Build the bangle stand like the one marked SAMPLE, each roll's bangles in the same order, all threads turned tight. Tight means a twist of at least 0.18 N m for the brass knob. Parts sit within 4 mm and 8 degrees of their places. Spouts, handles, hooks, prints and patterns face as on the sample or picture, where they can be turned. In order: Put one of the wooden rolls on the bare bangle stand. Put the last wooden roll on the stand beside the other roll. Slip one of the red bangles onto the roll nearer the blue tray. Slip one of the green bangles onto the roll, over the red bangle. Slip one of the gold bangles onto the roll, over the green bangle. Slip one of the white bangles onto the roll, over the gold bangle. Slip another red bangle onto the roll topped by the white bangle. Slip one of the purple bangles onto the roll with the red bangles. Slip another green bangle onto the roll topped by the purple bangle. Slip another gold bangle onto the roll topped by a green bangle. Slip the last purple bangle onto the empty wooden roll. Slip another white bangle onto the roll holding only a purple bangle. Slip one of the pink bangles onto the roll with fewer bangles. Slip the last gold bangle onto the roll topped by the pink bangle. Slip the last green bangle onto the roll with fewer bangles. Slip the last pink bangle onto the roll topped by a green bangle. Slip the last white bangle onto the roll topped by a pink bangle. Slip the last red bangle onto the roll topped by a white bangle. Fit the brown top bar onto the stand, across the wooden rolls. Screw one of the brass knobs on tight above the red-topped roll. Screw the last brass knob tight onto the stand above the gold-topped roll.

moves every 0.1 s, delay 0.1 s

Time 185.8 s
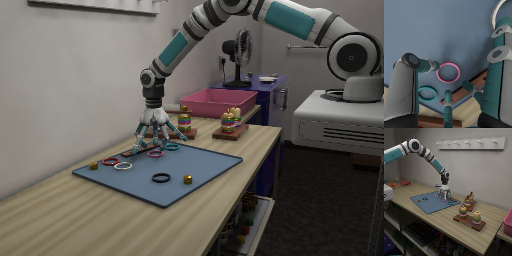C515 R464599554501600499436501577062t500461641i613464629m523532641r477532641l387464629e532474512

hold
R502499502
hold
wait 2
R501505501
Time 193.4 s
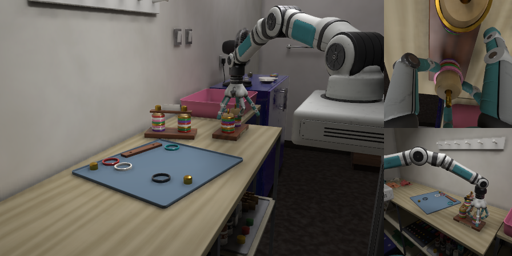C515 R550591642500600499465501594055t500463639i600467639m521529637r480528636l400467640e576489552

hold
Rm499498499
R501500499t500501500m500499500r501500500
Rt500499500m500500501r500500501
R500497498t500499501m501501501r499501501
R500486498t500499502m501501502r499501502
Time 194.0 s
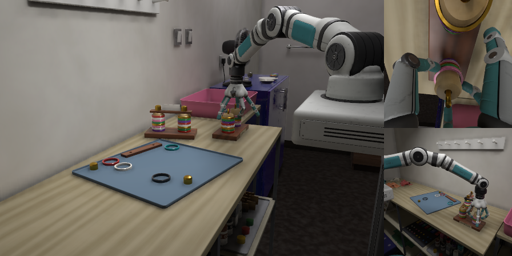C515 R550591642500600499465501594056t500463639i600467639m521529637r480528637l400467640e576490552

R499474498t500499502m501501502r499501502
R495463493i502499499m501502502r498502503l498499498
R489459485i507498495m501501502l493498494
R479465474500499500500i509497493l490497492
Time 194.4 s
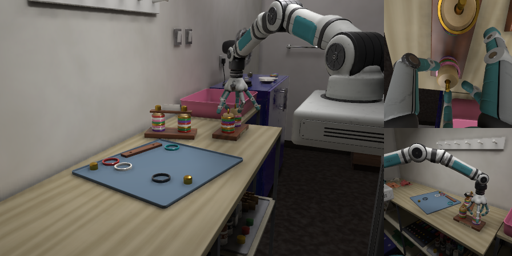C515 R549582641500600499465501594060t500461641i600467639m523531640r478530639l400467639e576483550

R470476466500498500500i509497493r500501501l491497493
R465485461500497500500
R465490460500496500500i504499497l496499497
R465494459499496500500
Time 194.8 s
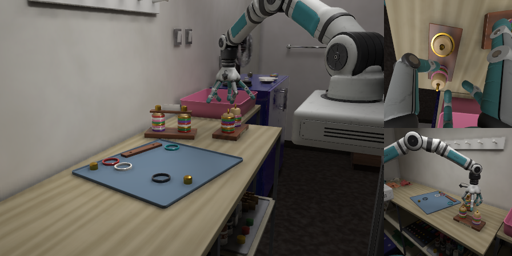C515 R537571628500600500463500593062t500461641i611464631m523532641r477531641l390464631e571468541

R465495459499495500500i501500499
R465497459500495500500
R465498459500495500500
R465498460499496500500i502499498
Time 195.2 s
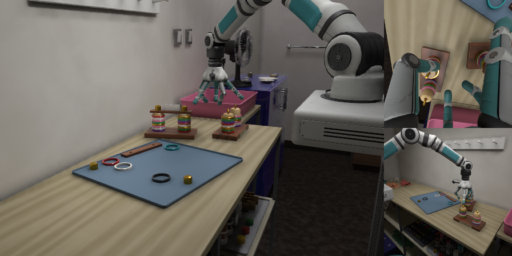C515 R521569611501600500457501590062t500461641i611464631m523532641r477532641l387463629e565460532

R464498460499496500500i503499497
R464500460500495501500
R465500459500495501500
R466500459500495500500
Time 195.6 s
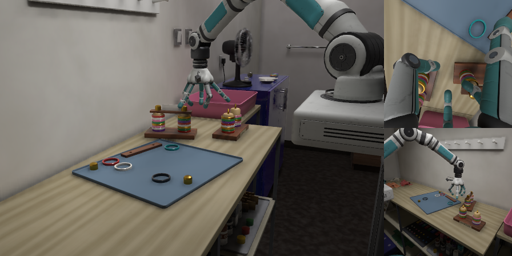C515 R505569594501600500450501587062t500461641i612464630m523532641r477532641l387463629e558456524

R465500460500496500500
R465502460499496500500
R465503460499495501500
R465503461500495501500
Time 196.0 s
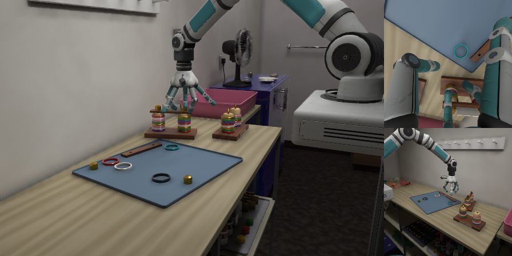C515 R489570576501600500445501583062t500461641i612464630m523532641r477532641l387463629e552454516

R466503461500495500500
R466505460500495500500
R465506460499496501500
R466508461499496501500
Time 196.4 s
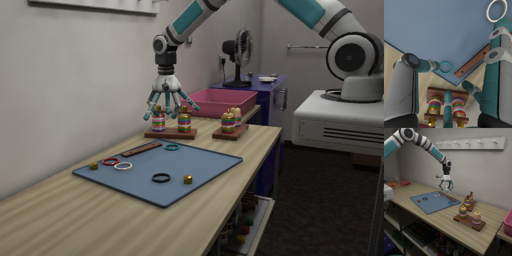C515 R474572559501600500439501579062t500461641i612464630m523532641r477532641l387463629e544456509

R466509462500495500500
R467512462500495500500
R467514462500495501500
R468518463500496501500
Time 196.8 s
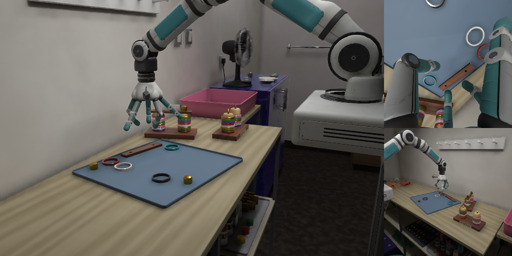C515 R458576543501600500433501575062t500461641i612464630m523532641r477532641l387463629e535461503

R469522465500497501500
R473528470499497501500
R479533476
R488531485
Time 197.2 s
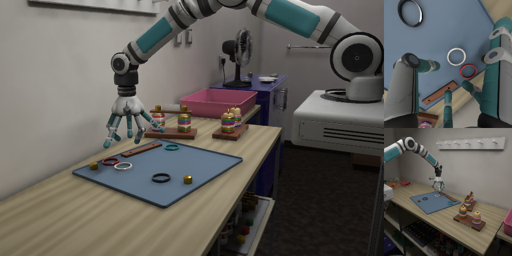C515 R444586528501600500429501571062t500461641i612464630m523532641r477532641l387463629e526472497

R495526493
R499517499
R501510500
R501504500
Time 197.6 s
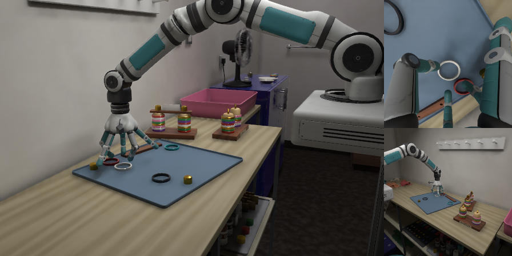C515 R440598523501600499429501571062t500461641i612464630m523532641r477532641l387463629e522480496

hold
hold
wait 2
R502499501
R503499502
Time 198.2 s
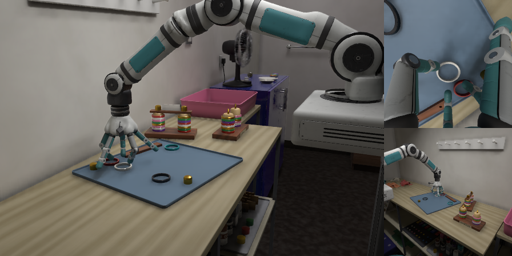C515 R440600523500600499429501571062t500461641i612464630m523532641r477532641l387463629e521481496

hold
hold
hold
R501504501
R501510501
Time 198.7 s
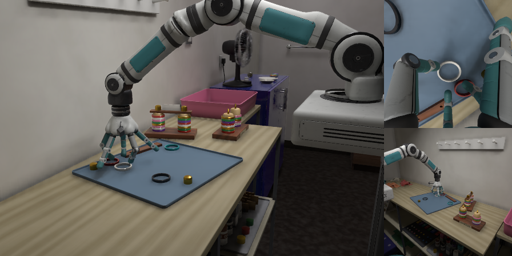C515 R441600524500600499429501571062t500461641i612464630m523532641r477532641l387463629e521481496

R501513501
R501512501
R501510501
R501507500
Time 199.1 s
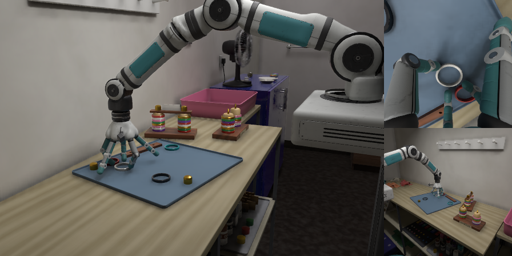C515 R440605524501600499429501571062t500461641i612464630m523532641r477532641l387463629e520485497

R502504500
hold
R502502500500500499500
hold
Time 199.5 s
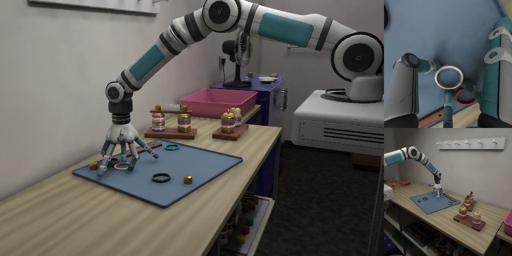C515 R440606524500600499429500571061t500461641i612464630m523531641r477531641l387463629e520486497

Rr500501500
Rt500502498i501500499m499499498r501499498
R503504500t500505494m497496494r503496494
R502505500t500509492m495493492r505493492
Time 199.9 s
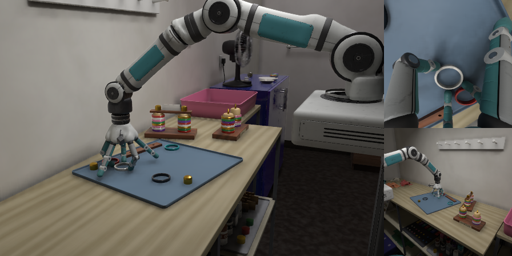C515 R440607524501600500429501571060t500462640i611464631m523531639r478530639l387463629e520486497

R502504500t500509495m498497497r503496495
R501503500t500502502m499499500r500501500
R501503501t500501503i501500499m498497500r501500501l501500501
R501503501i498500501m498496499l504501503
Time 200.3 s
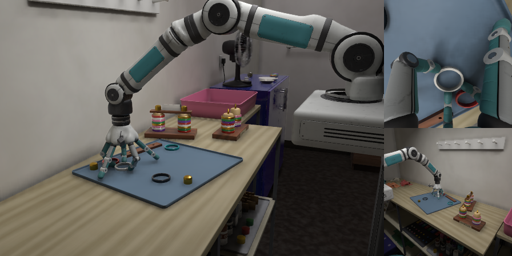C515 R441607524501600499429502571055t500464637i611464631m521530636r480528635l387463630e519487497

R501500501t500503499i497501502m497495497r502497498l505502504
R501494501t500504499i498501502l505502504
R501483501r501498498l506502505
R503471502
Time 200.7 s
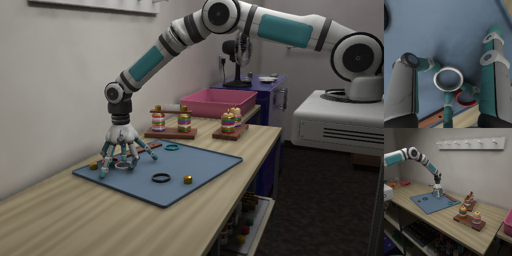C515 R441607524502600499429502571054t500463638i605466636m520528635r481526634l393465634e520487497

R509460507t500505498i500500499m499497499l506502504
R515454514500501500500
R521455523500502500500i499500501r500499500
R527462529500503500500i495501503m499496498
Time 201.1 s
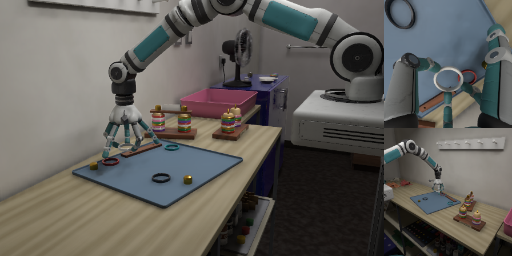C515 R445589528501600500430501571054t500463638i605466636m520529635r481527634l400468639e525474497

R531469534500504500500
R534473536500504500500i500500499
R535478537500504500500
R536481538500505499500
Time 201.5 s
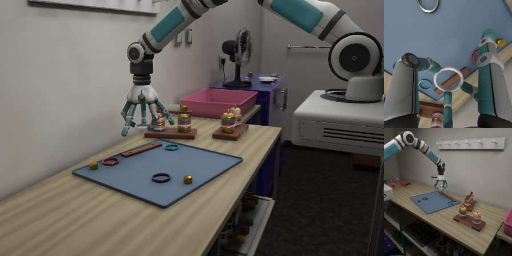C515 R458576543500600500434500575054t500464638i599468641m520529635r480527634l400468639e535462502

R537484539500505499500
R537486540500505500500
R537488540500505500500
R538489540500505499500
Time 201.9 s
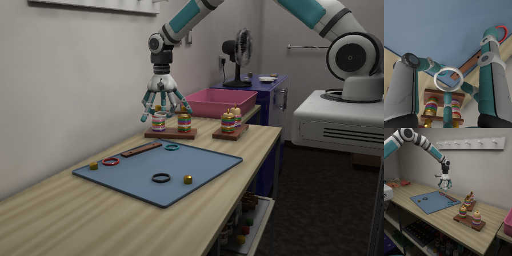C515 R474570560500600499440501580054t500463638i601467639m520528635r480527634l400468639e544455508

R538491540500504499500
R537492541500504500500
R537493541500505500500
R538494540501505500500
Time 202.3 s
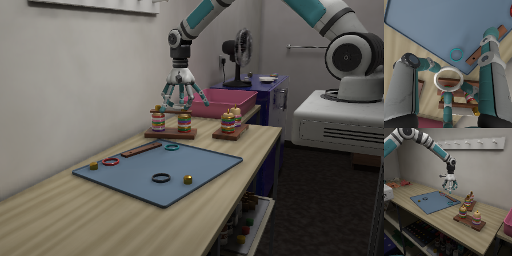C515 R490566577500600499445501584054t500463638i601467639m520528635r480527634l400468639e552453515

R538495540501505500500
R538495540500505500500
R538496540500505499500
R538497540501504499500
